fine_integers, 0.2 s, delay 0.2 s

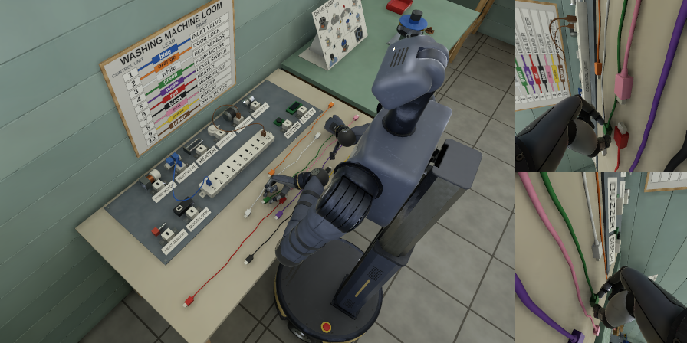R 299 -434 19, -10 -76 -64, 99 -13 0, 4, tips 14 33 123, 16 61 124, 6 43 71, -10 40 64, -21 39 57. L 359 55 19, 25 72 -65, -94 33 0, 10, tips 15 -29 124, 15 -65 125, 6 -43 74, -10 -40 66, -21 -39 59. Base. Camera 20 695 1194, 31 -50 -81, -83 -56 3
29932,-43392,1857,18234,15961,-8576,364,1439,3334,12278,1591,6072,12364,639,4324,7129,-999,4010,6360,-2125,3890,5705,35863,5480,1859,-13680,19209,6324,962,1522,-2933,12428,1539,-6480,12539,636,-4311,7370,-986,-4002,6561,-2144,-3927,5925,0,0,0

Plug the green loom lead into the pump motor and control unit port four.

29958,-43374,1083,18261,16032,-8601,1427,1548,2701,12433,1475,6776,12597,639,4324,7347,-999,4010,6575,-2130,3899,5920,35871,5500,1127,-13678,19219,6304,1287,1442,-2660,12488,1462,-6704,12586,644,-4338,7420,-1024,-4016,6555,-2131,-3943,5990,11,-2,1
